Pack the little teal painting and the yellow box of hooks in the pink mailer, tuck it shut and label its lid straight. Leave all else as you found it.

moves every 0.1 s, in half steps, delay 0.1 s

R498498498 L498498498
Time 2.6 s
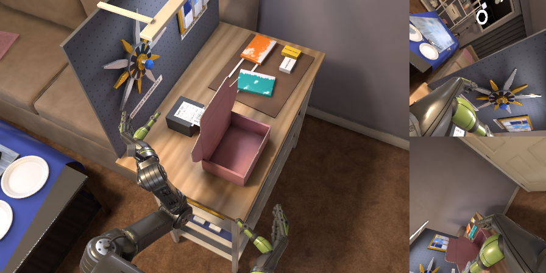C557 R518731338461496592589525539096t515488623i521606624m504606625r487607622l472604602e556782254 L434730420523493597592470476096t515512623i521394624m504394625r487393622l472396602e455801369

R498494498 L498494498
R498486498e500488500 L498486498e500488500
R498474498e500476498 L498474498e500476498
R500462498e500466498 L498462498e498466498
R500454498e500458500 L498454498e500456500
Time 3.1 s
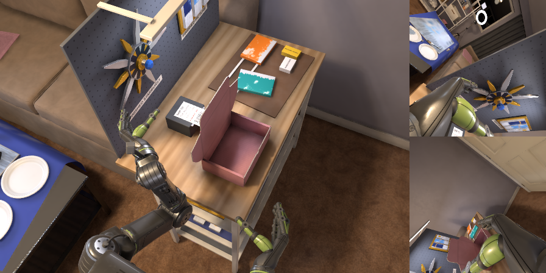C557 R518726338461496592589525539096t515488623i521606624m504606625r487607622l472604602e556777254 L434725421523494597593470476096t515512623i521394624m504394625r487393622l472396602e455796369

R498446498e500450504 L500446498e504448504
R498444498e503448506 L500444498e507446505
R498454498e500456502 L498454498e502456502
R498460498e500462498 L498460498e498462498
R498456498e500458500 L498456498e500458500
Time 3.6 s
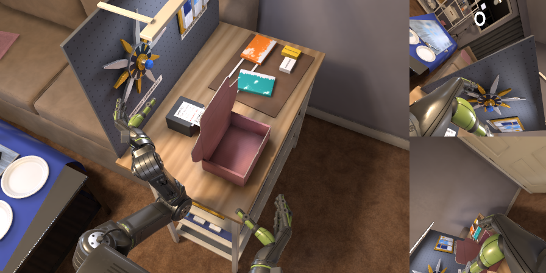C557 R518713338461496592589525539096t515488623i521606624m504606625r487607622l472604602e556764255 L434712421523494597592470477096t515512623i521394624m504394625r487393622l472396602e456782370

R500456498e500460500 L500456498e500460500
R500458498e500460500 L500458498e500460500
R498460498e500462498 L498460498e498464498
R498456498e500458500 L498456496e500458500
R498456498e500460500 L498456496e500458500
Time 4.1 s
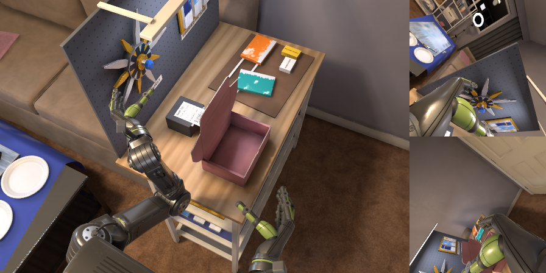C557 R518701338461496592589525539096t515488623i521606624m504606625r487607622l472604602e556753255 L434700420523494597593470477096t515512623i521394624m504394625r487393622l472396602e456771370

R498458498e500460498 L498458498e500462498
R498456498e500458498 L498456498e500460498
R498456498e500458498 L498456498e500458500
R498456498e500460500 L498458498e500460500
R498462498e500464498 L498462498e498464498
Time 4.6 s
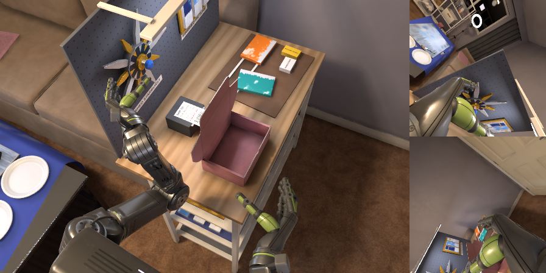C557 R518690338461496592589525539096t515488623i521606624m504606625r487607622l472604602e557741255 L434689420523494597592470477096t515512623i521394624m504394625r487393622l472396602e456760370

R498468496e497470494 L498468498e493472495
R500480496e497482492 L498480498e493484495
hold
R498498498
L500496498
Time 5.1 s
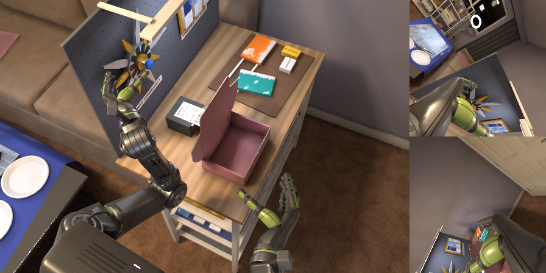C557 R518686338461496592589525539096t515488623i521606624m504606625r487607622l472604602e556737254 L434685420523494597593470476096t515512623i521394624m504394625r487393622l472396602e455756369

hold
hold
B500499501
B502497505
B504492512
B507486519
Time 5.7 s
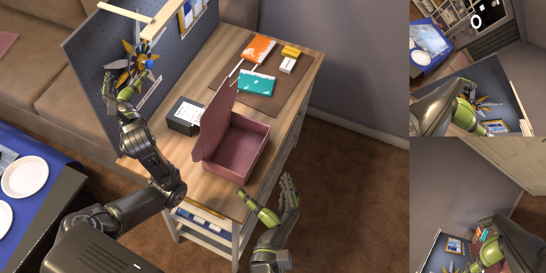C557 R518686339460496592588525540096t515488623i521606624m504606625r487607622l472604602e558737255 L433685420522494597593470477096t515512623i521394624m504394625r487393622l472396602e455756369

L504496496 B509480527
B512475534
B515471541
B517467547
B519462553
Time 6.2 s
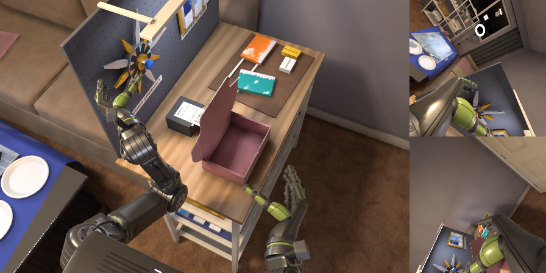C557 R523686343449496586583525550096t515488623i521606624m504606625r487607622l472604602e574737266 L428685413510493599595470489096t515512623i521394624m504394625r487393622l472396602e456756365

B522458559
B524455564
B526452569
B527449572
B529447576
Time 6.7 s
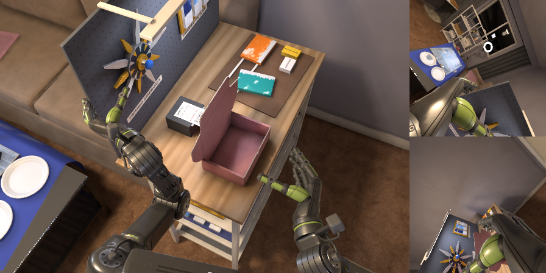C557 R529686352430496572569525568096t515488623i521606624m504606625r487607622l472604602e598737291 L421685399486494599595470512096t515512623i521394624m504394625r487393622l472396602e460756358

B531445579
B532443582
B532442583
B532442584
B532442584
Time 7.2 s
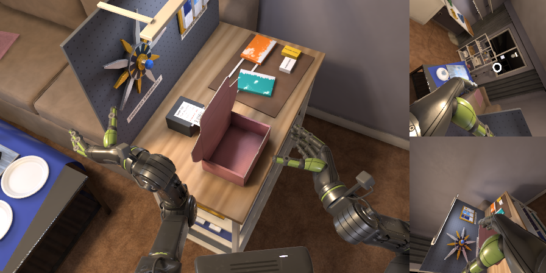C557 R535686367412496547545525586096t515488623i521606624m504606625r487607622l472604602e619737329 L418684378457494590587470540096t515512623i521394624m504394625r487393622l472396602e467756351

B532442583
B532443582
B531444581
B529446578
B528447575
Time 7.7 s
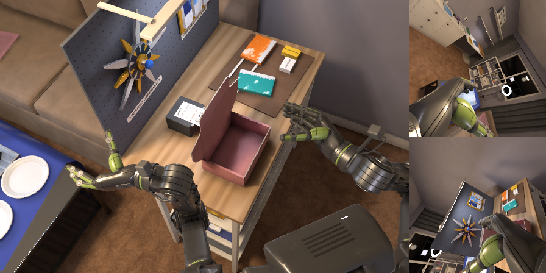C557 R535686382402496518516525595096t515488623i521606624m504606625r487607622l472604602e627737372 L420684357431494572570470564096t515512623i521394624m504394625r487393622l472396602e475756346

B527450571
B525453567
B523457562
B521461556
B519464551
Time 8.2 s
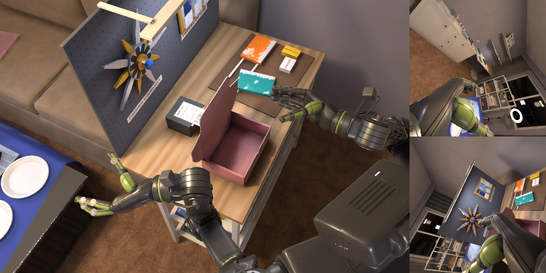C557 R532686395400495492492525596096t515488623i521606624m504606625r487607622l472604602e623737407 L428684342415493552552470580096t515512623i521394624m504394625r487393622l472396602e483756345

B516468544
B513473538
B511478531
B508483524
B506488516
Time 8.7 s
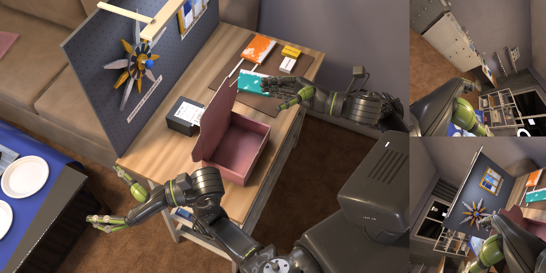C557 R529686401403495478477525594096t515488623i521606624m504606625r487607622l472604602e618737425 L433684333408493539539470587096t515512623i521394624m504394625r487393622l472396602e487756345

B503494509
B501496505
B500491508
B501481516
B502470526
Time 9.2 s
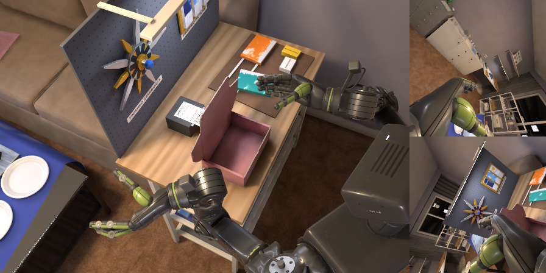C557 R527686402404496474474525593096t515488623i521606624m504606625r487607622l472604602e617737430 L434685330407494536536470588096t515512623i521394624m504394625r487393622l472396602e490756345

B504460535
B505452542
B505446547
B506442551
B507439554
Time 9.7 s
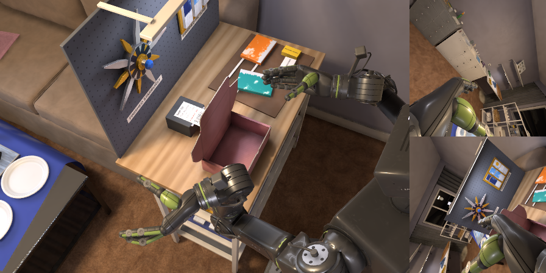C557 R535686410408496460460525588096t515488623i521606624m504606625r487607622l472604602e619737452 L454684325403494522523470593096t515512623i521394624m504394625r487393622l472396602e506756347

B507438555
B506440553
B506442551
B505447547
B504454541
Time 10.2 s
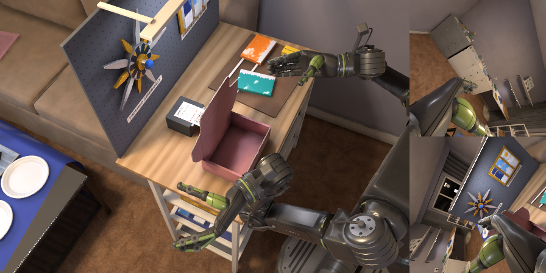C557 R541686420418495442443525579096t515488623i521606624m504606625r487607622l472604602e615737477 L479684321400493502503470595096t515512623i521394624m504394625r487393622l472396602e526756353

B503463533
R497498490 B503471525
B502482516
B500492507
hold
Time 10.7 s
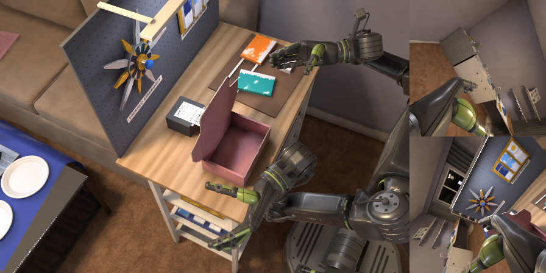C557 R543686427424495435436525572096t515488623i521606624m504606625r487607622l472604602e611737488 L491684321401493492494470595096t515512623i521394624m504394625r487393622l472396602e533756356

hold
hold
hold
hold
hold
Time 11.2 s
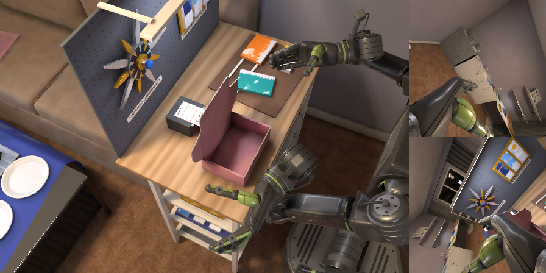C557 R543686425424496435436525573096t515488623i521606624m504606625r487607622l472604602e612737488 L491685320401494492494470595096t515512623i521394624m504394625r487393622l472396602e533756356

hold
hold
hold
Rt500497499i500504498m500501499
Rt500490495i500512494m500508496r500504498l500502499
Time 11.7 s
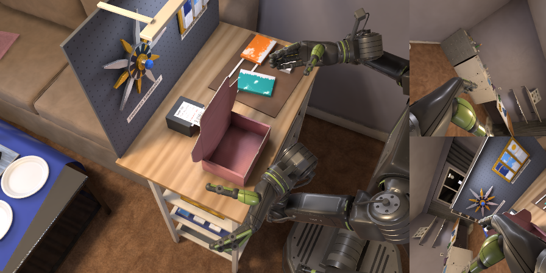C557 R543686426424496435436525573096t515488623i521606624m504606625r487607622l472604602e612737488 L491685320401494492494470595096t515512623i521394624m504394625r487393622l472396602e533756356

Rt500482489i500518489m500512492r500509495l499507495
Rt501481487i500521484m500519487r500517488l499513490
Rt503486488i500516487m500513490r500518486l499514488
Ri500506493m500511491l498514486
Rt500497496i500503496r500507494
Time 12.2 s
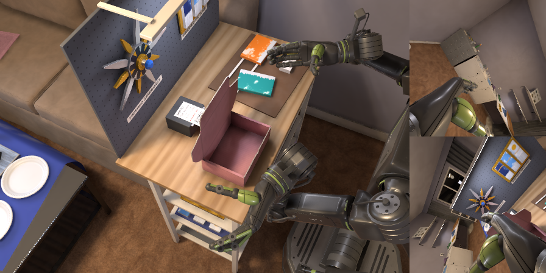C557 R543686426424496435436525573096t517465608i521628609m504626612r487626608l471619591e612737488 L491685320401494492494470595096t515512623i521394624m504394625r487393622l472396602e533756356

Rt497500499
R502500502t498504503i500494505m500495504r500496504l502495506 L502498500t500496501i500504501m500505500r500505500l500503502
R502514516502502496500t499511510i500488510m500488510r500489510l502489511 L495498511494506499500t500489501i500512501m500512500r500512500l500509505
R502530536505504489500t500511509i500488509m500488509r500489509 L488500523483514496500t500489501i500514501m500512500r500512500
R500550560508508481500t500509507i500494504m500495504r500494504l501496504 L480502538473522495500t500488500i500511500m500512500r500512500l501509504
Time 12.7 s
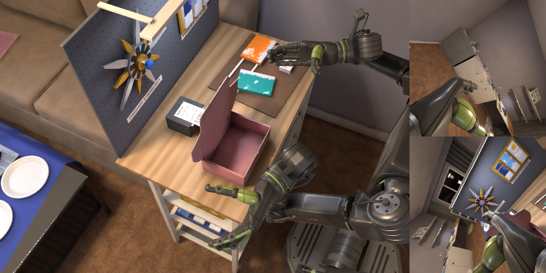C557 R543688428424498435437526573096t515471613i521621615m504622615r487623612l471616593e616738490 L490685322400494495497473596086t515504624i521404626m504402625r488402622l472402606e534757356

R500566576509510475500r500496502 L471502551465530492500t500488500i500511500m500512500r500512500l501510503e502526462
R499574585509510473500t500504502i500494503m500498501 L464506562457536490500t500488500i500511500m500512500r500512500l500511502e495524436
R497576585511510473500t500497498i500499501m500497502l500499501 L463512566455538489500t500488500i500511500m500512500r500512500l500513501e498522442
R495578585511512471500t500499499m500498502 L465520570454538487500t500489500i500512500m500512500r500512500l500511500e504520457
R497578585513512468500t500505502i500498501m500499500 L467524572454540487500t500490500i500511500m500511500r500511500l500510500
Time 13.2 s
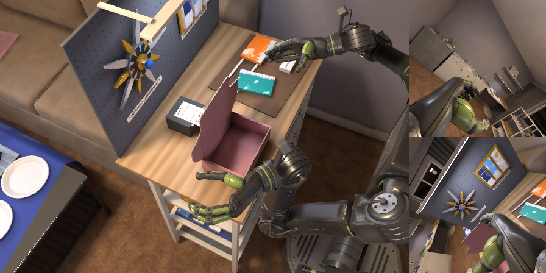C557 R542708450420522443451532581096t516476617i521615619m504617619r487617615l472614595e635741496 L481688339403508525525508596049t515486625i521422626m504422625r488421622l473420610e534763344

R497580583513512468500t500518506i500490503m500495501 L467528570454540487500t500492500i500506500m500505500r500505500l500504500
R494580581513514466500t499500500i500501499m500500501 L469532568455540489500t500497500i500503500m500503500r500503500l500503500
R494580579512514465500t500494498i500505498m500502500 L473538567456540487500t500501500m500501500
R494580579514516464500 L475542567458540484500t500497499i500503499m500503499
R492582577516516462500 L479546565458542484500t500498500i500500499m500501500e492496463
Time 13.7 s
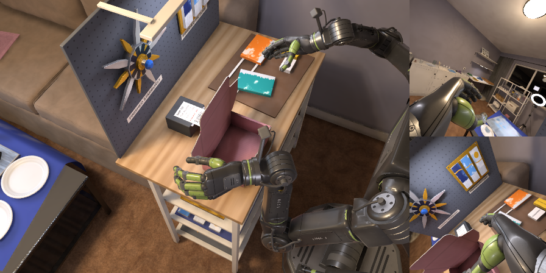C557 R540731473426552457472534590096t515480618i521615618m504616620r487617615l472614596e642740497 L473699359421536549561538570033t515478625i521431626m504430625r488430622l473427609e535765336

R490582573516516460500 L480552560460544484500i500499500
R489584572516516458500e466492498 L484558556462544482500
R489586570517518456500 L487562552464544482500
R489586566519518454500 L489566549468544481500
R486584558519520454500 L493568545470544479500
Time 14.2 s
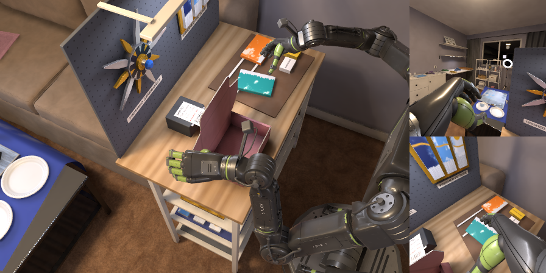C557 R537756495447582477499526597096t515478618i521616618m504617619r487617615l472614596e632739495 L469716376452567557587542524030t515476625i521430625m504431625r488430622l473428609e533763327

R485580548519520452500 L496570539473546477500
R484576540519518452500 L497570532477546474500
R483570530519518454500 L499572530481546472500
R484564522518518460500 L501574528485546469500
R487558513513512472500 L501572526493542469500
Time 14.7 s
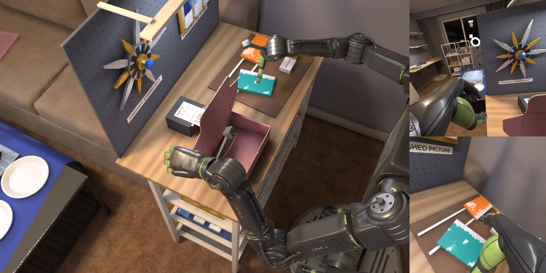C557 R534778508486599499523504597096t515478618i521616618m504617619r487617615l472614596e610739486 L469737386495586552595519477030t515476625i521430625m504431625r488430622l473428609e530760325

R491552509506506485500e461504470 L499568526499536468500
R496534504503502494500 L499562530502524478500
L499554530501510490500
L502532520
L503510506500500500500
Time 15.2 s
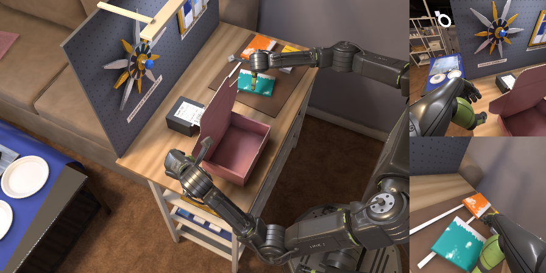C557 R532787510497600504527497596096t515478618i521616618m504617619r487617615l472614596e605740482 L469755393525584548589500455030t515476625i521430625m504431625r488430622l473428609e531761329

hold
hold
hold
L502496500
L502494500
R504496498 L504492500
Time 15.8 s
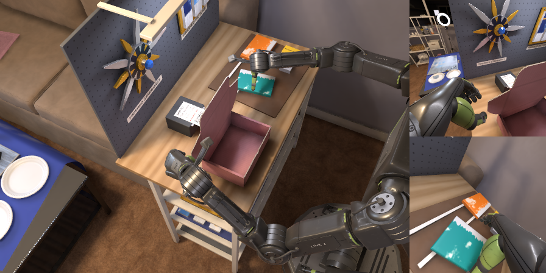C557 R532787510497600504527497596096t515478618i521616618m504617619r487617615l472614596e605740482 L469755393525584549589500455030t515476625i521430625m504431625r488430622l473428609e531761329

hold
hold
hold
R510514499t500502500m500499500r500498502l500498502
R514530499502502500500t500508503i500496502m500498501
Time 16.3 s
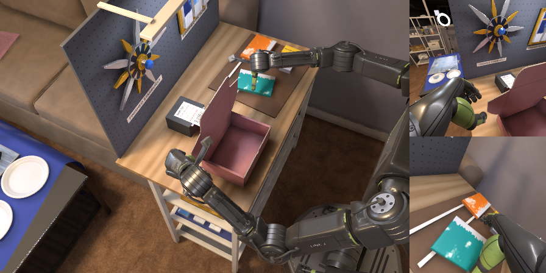C557 R533788510497600504527497596096t515479618i521616618m504617619r487616616l472613596e605741482 L469755393525584549589500455030t515476625i521430625m504431625r488430622l473428609e531760329

R512536499t500503501i500499500m500499500
R506534499t500509503i500496502m500497501
R504534500500500498500t500516504i500493503m500496501
R502530502t500518504i500491503m500495501
R502518500t500490497i500503499m500502500r500498501l500499501
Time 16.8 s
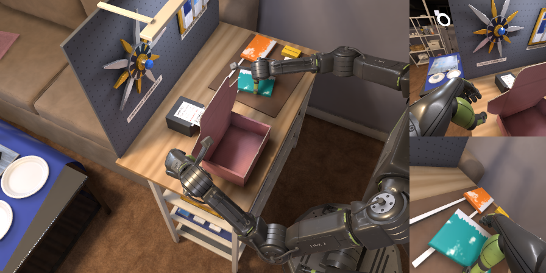C557 R534798510498600505528496596096t515495623i521608621m504612620r488615617l472611597e605745480 L470755393525584549589500455030t515476625i521430625m504431625r488430622l473428609e531760329

Rt500485496m500502501r500499500l501500500
Rt500485496i500505499l500500499
Rt500495498r500501500
Rt500504502i500495503m500495503r500496503l500491506
Rt500507504i500492504m500495503l500492505
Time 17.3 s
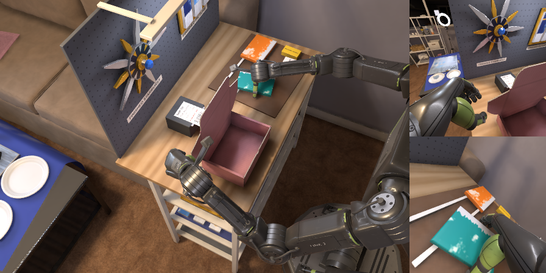C557 R534799510498600505528496596096t515480619i521613621m504612622r488613618l472607601e606745480 L470755393525584549589500455030t515476625i521430625m504431625r488430622l473428609e531760329

Ri500492504m500495503r500494503
Rt500505503i500498501m500494502r500494502l500496502
R502498500t500507502m500494501r500495501l499495502
Rt500502500m500495500r500496500l499495502
Rm500495500r500495500l500495502
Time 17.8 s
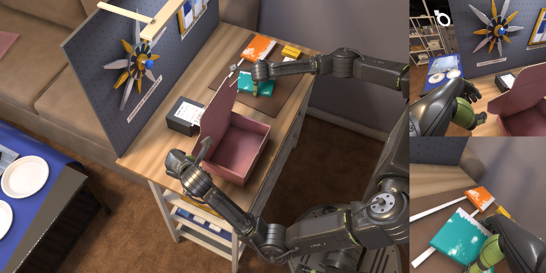C557 R534799510498600505528496596096t515488623i521607624m504604625r488604621l473592608e606745480 L470755393525584549589500455030t515476625i521430625m504431625r488430622l473428609e531760329

Rt500502501i500497501m500499500r500496500l499507497
Rt500510503i500495502
Rt500517504i500494502m500499500
Rt500518504i500494502m500497501r500498501
Rt500519504i500490503m500493500r500497501l500499500
Rr500496501
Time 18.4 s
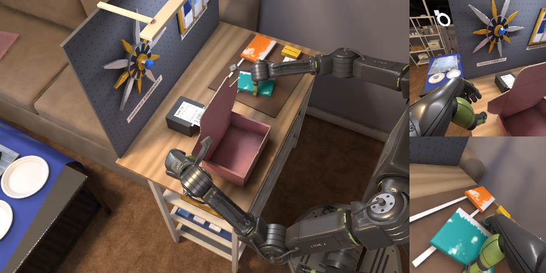C557 R534799510498600505528496596096t515491624i521605625m504602625r488602622l472598606e605745480 L470755393525584549589500455030t515476625i521430625m504431625r488430622l473428609e531760329

hold
hold
R502498500
R502492500
R502474500
R504456500
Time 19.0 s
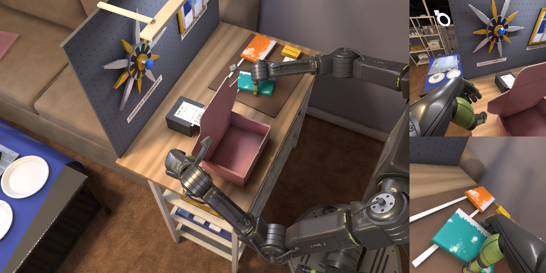C557 R534798510498600505528496596091t515495625i521602626m504599625r488599622l473593608e606744480 L469755393525584549589500455030t515476625i521430625m504431625r488430622l473428609e531760329

R509442489500494500500t500511502m500495501r500497500
R513436472500486500500e521478526
R527442447500472500500
R542454421500460496500
R549462410500456496500
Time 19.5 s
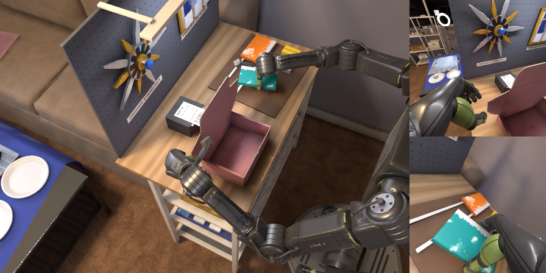C557 R538784502498600505513495599089t515495625i521600626m504598626r488598622l473593608e614741488 L469755393525584549589500455030t515476625i521430625m504431625r488430622l473428609e531761329

R547466413498458496500
R537474430498464496500t499512502i500494501r500497500l499503499
R527482449498474496500e517492510
R515490472500486498500
hold
